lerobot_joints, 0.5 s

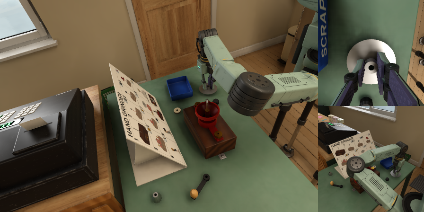R joints -5 110 82 119 69 87 -14, 443 -345 32, 0 0 -100, -98 19 0, 20. Torso joints 555. Base. Camera 915 273 672, -23 -69 -69, -87 46 -17
{"j1.pos": -5.2, "j2.pos": 110.0, "j3.pos": 81.6, "j4.pos": 119.0, "j5.pos": 68.6, "j6.pos": 87.4, "j7.pos": -13.8, "grip.pos": 17, "t1.pos": 555.1, "forward.pos": 0.0, "left.pos": 0.0, "turn_left.pos": 0.0}

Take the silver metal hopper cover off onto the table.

{"j1.pos": -5.2, "j2.pos": 109.8, "j3.pos": 81.8, "j4.pos": 119.1, "j5.pos": 68.9, "j6.pos": 87.2, "j7.pos": -13.8, "grip.pos": 29, "t1.pos": 555.1, "forward.pos": 0.0, "left.pos": 0.0, "turn_left.pos": 0.0}
